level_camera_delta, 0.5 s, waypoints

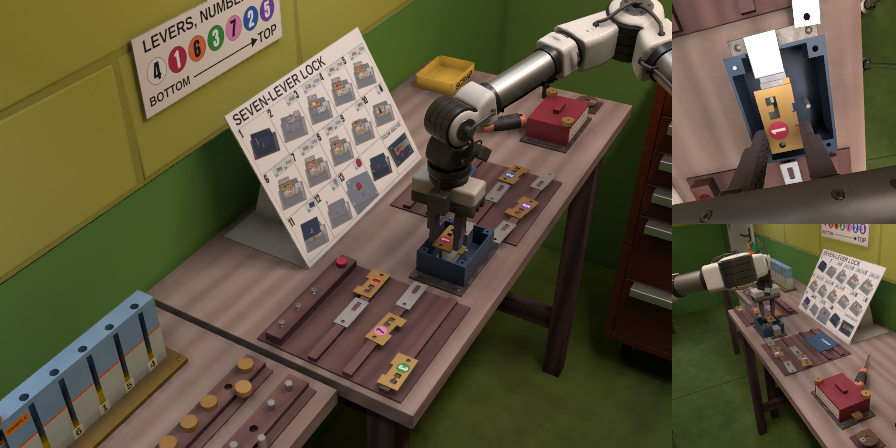R 154 829 1083, 1 100 -1, 85 -1 -53, 33. Base. Camera 882, -2 59 81, 100 4 0

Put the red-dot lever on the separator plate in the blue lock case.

R500527500500500500467
